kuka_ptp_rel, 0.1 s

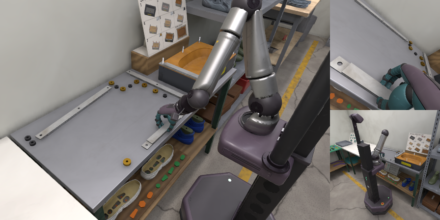R joints 15 32 64 136 -102 51 125, 370 191 835, 2 0 -100, 100 0 2, 25, tips 15 27 124, 24 67 125, 6 67 125, -10 40 62, -21 40 56. Torso joints 601. Base. Camera 0 777 1509, 42 -65 -64, -81 -59 7

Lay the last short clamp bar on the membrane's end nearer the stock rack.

PTP_REL {A1 4.86, A2 -3.63, A3 3.56, A4 0.24, A5 4.24, A6 -1.82, A7 -3.10}
GRIP(10.1)
SET_ring({ring_x 0.0, ring_y -0.1, ring_z -1.4})
SET_little({little_x 0.0, little_y -0.3, little_z -1.5})
